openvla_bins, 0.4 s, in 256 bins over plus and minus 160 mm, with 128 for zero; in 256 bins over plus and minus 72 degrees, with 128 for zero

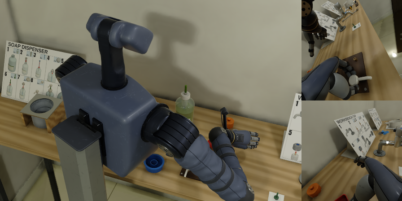R 385 151 1729, 10 10 99, 99 8 -11, 96, tips 16 -23 117, 21 117 117, 4 117 119, -13 118 115, -28 113 96. L 162 278 1706, 1 77 64, -100 0 2, 26, tips 15 -25 124, 24 -65 126, 6 -66 125, -10 -40 60, -21 -39 55. Base. Camera 2201, -1 -77 -64

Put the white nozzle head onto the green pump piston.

128 128 128 128 128 128 255 128 128 128 128 128 128 128 128 128 128 128 128 128 128 128 128 119 120 128 128 128 28 128 127 128 128 129 127 128 129 128 128 127 126 127 127 125 128 128 128
